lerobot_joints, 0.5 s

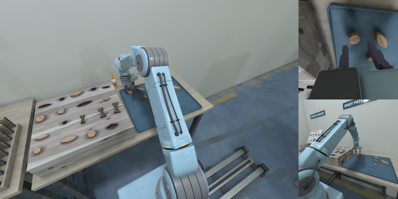R joints 11 48 15 77 -32 67 -26, 675 -26 59, 1 0 -100, 26 -97 1, 43. Torso joints 399. Base. Camera 12 148 630, 63 -32 -71, -45 -89 0
{"j1.pos": 10.7, "j2.pos": 47.9, "j3.pos": 14.9, "j4.pos": 76.6, "j5.pos": -31.7, "j6.pos": 66.7, "j7.pos": -26.3, "grip.pos": 60, "t1.pos": 399.3, "forward.pos": 0.0, "left.pos": 0.0, "turn_left.pos": 0.0}

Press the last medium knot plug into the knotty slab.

{"j1.pos": 10.5, "j2.pos": 50.0, "j3.pos": 14.6, "j4.pos": 77.5, "j5.pos": -31.2, "j6.pos": 63.1, "j7.pos": -24.6, "grip.pos": 60, "t1.pos": 399.3, "forward.pos": 0.0, "left.pos": 0.1, "turn_left.pos": 0.0}
